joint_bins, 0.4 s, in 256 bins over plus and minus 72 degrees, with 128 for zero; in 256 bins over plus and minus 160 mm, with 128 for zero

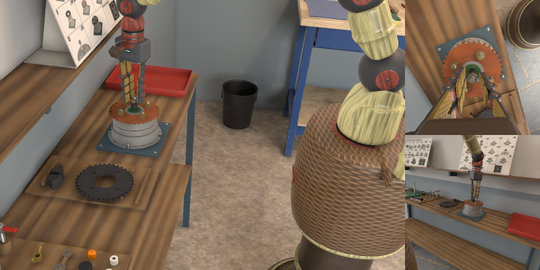R joints 4 29 25 71 2 55 105, 689 -15 149, 0 0 -100, -94 34 0, 27. Torso joints 247. Base. Camera 373 1166 800, 7 -84 -54, -99 -12 6

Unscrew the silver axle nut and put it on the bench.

128 128 128 128 128 129 140 26 128 128 128 128
